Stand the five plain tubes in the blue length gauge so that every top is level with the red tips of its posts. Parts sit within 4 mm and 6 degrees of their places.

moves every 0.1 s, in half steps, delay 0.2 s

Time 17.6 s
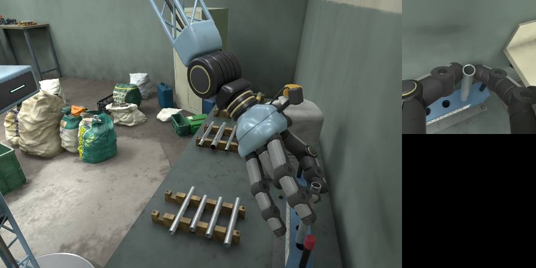C529 R549574331560556443433497426008t500482675i530595676m500513677r470594676e443449417

R500500500
hold
R500500498
R499500498498500501500
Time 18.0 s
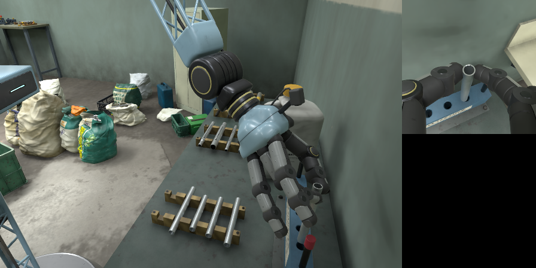C529 R549574331560556443432498426008t500482675i530595676m500513677r470594676e443449417

R497502495
R499506498
R499508498
R499510498
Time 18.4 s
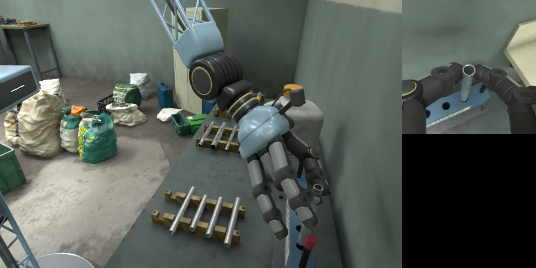C529 R549574331560556442432497426008t500482675i530595676m500513677r470594676e444450418

R500510500
R500510500
R500510500
R500508500
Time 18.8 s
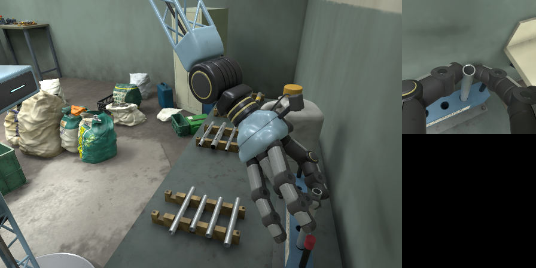C529 R549576331560556442432497426008t500482675i530595676m500513677r470594676e445451417

hold
hold
hold
R500510500
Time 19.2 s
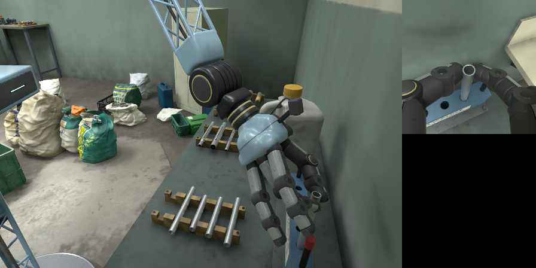C529 R549578331560555442432497426008t500482675i530595676m500513677r470594676e445452417

R500522500
R500540500
R498550500
R499550498498500500500
R498544500
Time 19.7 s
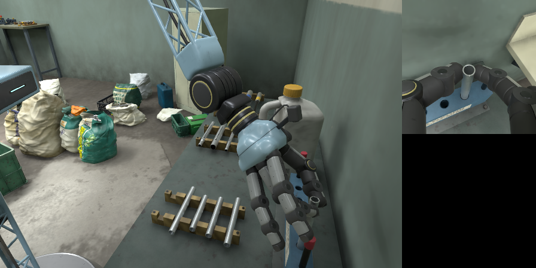C529 R549584331560556442432497426008t500482675i530595676m500513677r470594676e448456416

R500530500
R500518500
R500510500
R500506500
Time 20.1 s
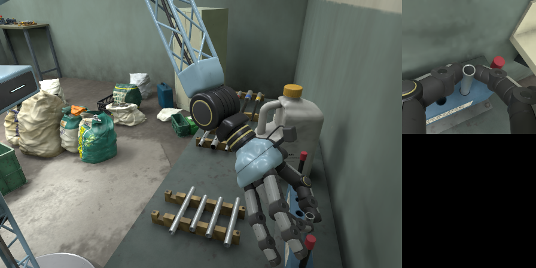C529 R549592331560555442432496427008t500482675i530595676m500513677r470594676e452462415

hold
hold
R500502500t500514495m500479490
Rt500499500m500499500
